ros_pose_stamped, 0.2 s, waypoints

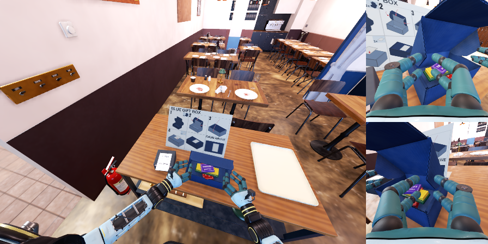R 459 -171 118, 91 41 -3, 40 -91 -14, 27, tips 19 -22 131, 19 21 131, -19 21 131, -19 -21 131. L 477 47 119, 82 -57 -4, -56 -82 11, 17, tips 18 17 131, 19 -17 131, -19 -17 131, -19 16 131. Base. Camera 136 14 740, 74 13 -66, 18 -98 0
right_pose: {position: {x: 0.4588, y: -0.1710, z: 0.1177}, orientation: {x: -0.711, y: -0.102, z: -0.668, w: 0.192}}
right_gripper: {position: 0.0268}
right_thumb: {thumb_x: 0.0186, thumb_y: -0.0216, thumb_z: 0.1307}
right_index: {index_x: 0.0186, index_y: 0.0214, index_z: 0.1312}
right_middle: {middle_x: -0.0186, middle_y: 0.0211, middle_z: 0.1311}
right_ring: {ring_x: -0.0186, ring_y: -0.0213, ring_z: 0.1311}
left_pose: {position: {x: 0.4773, y: 0.0474, z: 0.1187}, orientation: {x: 0.700, y: -0.177, z: 0.647, w: 0.244}}
left_gripper: {position: 0.0171}
left_thumb: {thumb_x: 0.0183, thumb_y: 0.0166, thumb_z: 0.1311}
left_index: {index_x: 0.0186, index_y: -0.0168, index_z: 0.1311}
left_middle: {middle_x: -0.0186, middle_y: -0.0174, middle_z: 0.1309}
left_ring: {ring_x: -0.0186, ring_y: 0.0161, ring_z: 0.1314}
base: {forward: 0.0000, left: 0.0000, turn_left: 0.000}

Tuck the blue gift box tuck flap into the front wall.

right_pose: {position: {x: 0.4407, y: -0.2030, z: 0.1293}, orientation: {x: -0.743, y: -0.096, z: -0.632, w: 0.200}}
right_gripper: {position: 0.0270}
right_thumb: {thumb_x: 0.0186, thumb_y: -0.0216, thumb_z: 0.1306}
right_index: {index_x: 0.0186, index_y: 0.0213, index_z: 0.1314}
right_middle: {middle_x: -0.0186, middle_y: 0.0211, middle_z: 0.1309}
right_ring: {ring_x: -0.0186, ring_y: -0.0214, ring_z: 0.1308}
left_pose: {position: {x: 0.4589, y: 0.0710, z: 0.1378}, orientation: {x: 0.724, y: -0.276, z: 0.603, w: 0.188}}
left_gripper: {position: 0.0081}
left_thumb: {thumb_x: 0.0183, thumb_y: 0.0116, thumb_z: 0.1311}
left_index: {index_x: 0.0186, index_y: -0.0118, index_z: 0.1311}
left_middle: {middle_x: -0.0186, middle_y: -0.0134, middle_z: 0.1309}
left_ring: {ring_x: -0.0186, ring_y: 0.0101, ring_z: 0.1314}
base: {forward: 0.0000, left: 0.0004, turn_left: 0.000}
